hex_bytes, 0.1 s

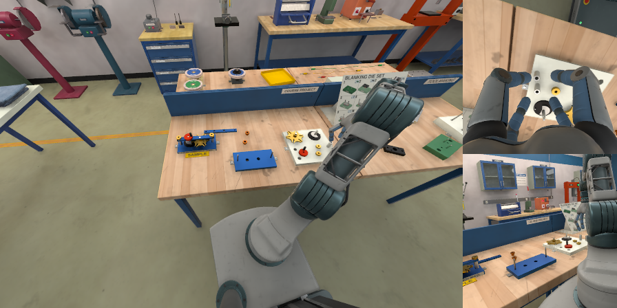R 544 576 507, -1 100 -1, -91 0 41, 58, tips 0 -36 158, 41 0 158, 0 41 158, -41 0 158. Base. Camera 683, 0 80 60, 100 0 0

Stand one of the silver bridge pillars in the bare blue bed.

7F87F480C800800800C4C8008008007CE8008008007CF800832800800800800800
